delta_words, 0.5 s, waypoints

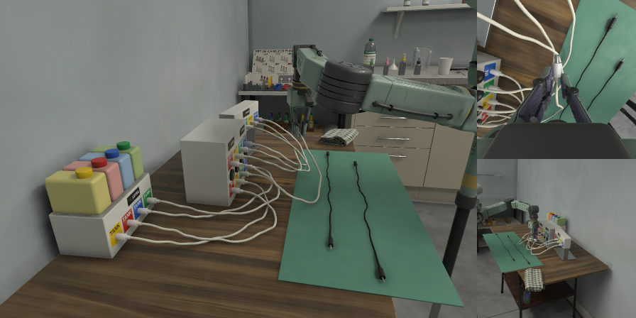R 196 328 1054, 0 99 11, 99 -1 12, 14. Base. Camera 1229, -1 37 93, 100 4 0

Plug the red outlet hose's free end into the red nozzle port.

R left 114 up 14 away 14 ccw 34 close 14 B500500500
